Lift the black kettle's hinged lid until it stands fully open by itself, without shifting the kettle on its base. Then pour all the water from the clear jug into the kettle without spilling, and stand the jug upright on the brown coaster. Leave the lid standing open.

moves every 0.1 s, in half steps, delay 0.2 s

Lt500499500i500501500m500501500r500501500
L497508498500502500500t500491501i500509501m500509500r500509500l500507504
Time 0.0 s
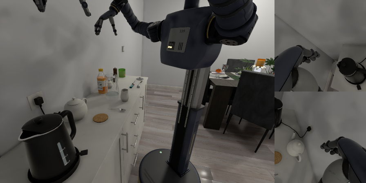C522 R455491471500600500416500446096t515488623i521606624m504606625r487607622l472604602e501473554 L452479358500600500584500554096t515512623i521394624m504394625r487393622l472396602e538457331

L490524494500506500500t500489501i500513501m500512500r500512500l500509505
L481544488500510500500t500485501i500514501m500512500r500512500l501509504
L475562484500514500500t500487500i500512500m500512500r500512500l501510504
L468576480500518500500t500488500i500511500m500512500r500512500l500508503
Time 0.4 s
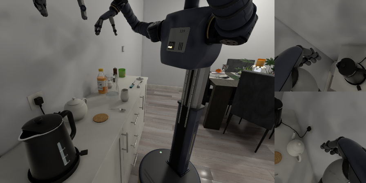C522 R455491471500600500416500446096t515488623i521606624m504606625r487607622l472604602e501473554 L450483357500600500586500551083t515502624i521406625m504404625r487403622l472403606e538458331

L464584478500520500500t500488500i500511500m500512500r500512500l500510502
L462588478500522500500t500495500i500505500m500506500r500506500l500505500e497550489
L462588478501522503500t500497500i500505500m500505500r500505500l500503499e493548493
L464586478501520503500t500497500i500502500m500504500r500504500l500503500e490552496
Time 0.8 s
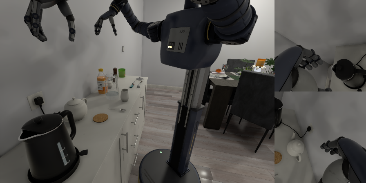C522 R455491471500600500416500446096t515488623i521606624m504606625r487607622l472604602e501473554 L443500353501600500592499539053t515487624i521420626m504418625r488418622l473415610e536468328

L464588478500520500500t500492499i500505499m500503499r500503500l500504500e492550502
L462588478500522500500t500498500i500501500m500502500
L462588478499522502500t500492499i500505499m500503499
L462588478501520503500t500502500i500498500m500500501
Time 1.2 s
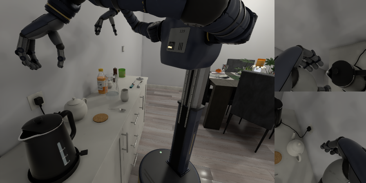C522 R455491471500600500416500446096t515488623i521606624m504606625r487607622l472604602e501474554 L435519348501600500597499523043t515482624i521424625m504422625r488422622l473419609e534479328

L463588479501520503500
L465580481499516502500
L465570481500510500500
L470554484
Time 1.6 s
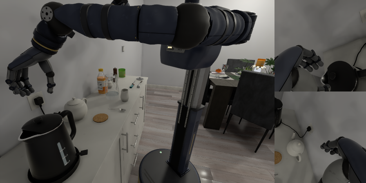C522 R455491471500600500416500446096t515488623i521606624m504606625r487607622l472604602e501474554 L426538344500600500600500508044t515482624i521423625m504423626r488422622l472420609e530491332

L480538490499502502500
L490520494
hold
hold
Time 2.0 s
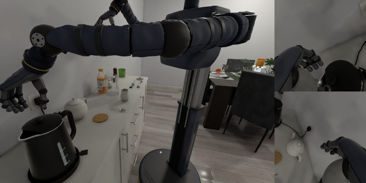C522 R455491471500600500416500446096t515488623i521606624m504606625r487607622l472604602e500474554 L421549341500600500600500504045t515483624i521423625m504423626r488422622l472420609e525497341

hold
L500502500m500502499r500501500l500501500
L499516502t500499500m500501499r500504500l500504500
L499532502t500494500i500502500m500502499l500504500
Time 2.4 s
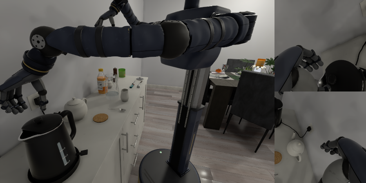C522 R455491471500600500416500446096t515488623i521606624m504606625r487607622l472604602e500474554 L421549340500600500600500504045t515483624i521423625m504423626r488422622l472420609e524498341

L501540503t500500501i500500501m500500501
L502540501t500496500i500502500m500501500
L502536501t500499500i500503500m500502500
L500530500t500496500i500502500m500501500
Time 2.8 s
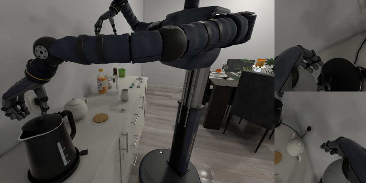C522 R455491471500600500416500446096t515488623i521606624m504606625r487607622l472604602e501474554 L420556341500600500600500504042t515481624i521423626m504424625r488426622l472424609e524501343

L500516500t500493499i500504500m500502500
Lt500501500i500501500
hold
Lt500498500i500504500m500504500r500504500l500504500
